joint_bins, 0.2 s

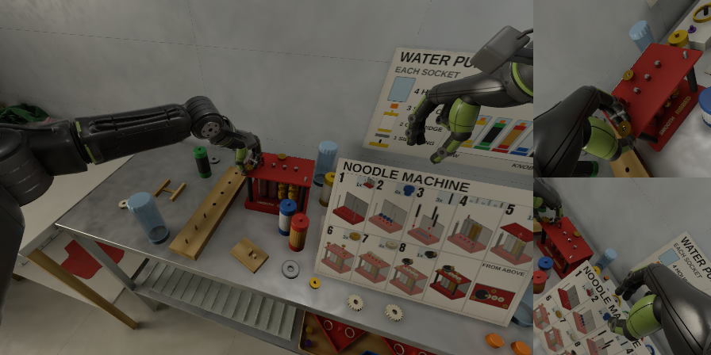R joints 128 68 -95 119 93 -82 42, 423 -260 1181, 0 0 -100, 98 18 0, 34, tips 15 22 125, 24 72 126, 7 71 125, -10 40 66, -22 39 59. L joints 94 30 -97 85 78 -50 27, 589 60 987, 0 -1 -100, -83 56 -1, 20, tips 17 -28 124, 24 -64 125, 7 -63 125, -10 -43 56, -22 -42 51. Torso joints 431. Base. Head 1 43. Camera 105 0 1405, 73 1 -69, 2 -100 0

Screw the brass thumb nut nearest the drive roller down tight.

128 128 128 128 128 128 128 91 128 128 128 128 128 128 128 128 128 128 128 128 128 128 128 126 121 133 139 84 95 213 70 128 130 128 127 125 128 128 125 128 128 128 128 128 128 128 127 128 128 128 128 128
